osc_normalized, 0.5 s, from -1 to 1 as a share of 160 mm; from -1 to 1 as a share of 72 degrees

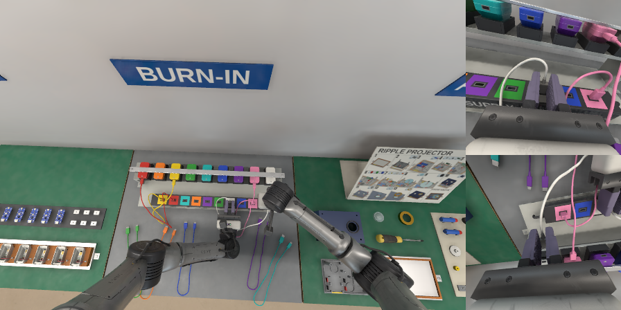R 319 -137 154, 0 0 -100, 4 100 0, 11. L 332 13 63, 100 -5 -7, -5 -100 0, 15. Base. Head 0 69. Camera 216 0 940, 36 0 -93, 0 -100 0

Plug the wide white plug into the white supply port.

[0.000, 0.000, 0.000, 0.000, 0.000, 0.000, 0.99, -0.028, 0.000, 0.004, 0.000, 0.009, 0.001, 0.45, 0.000, 0.000, 0.000, 0.000, 0.000]
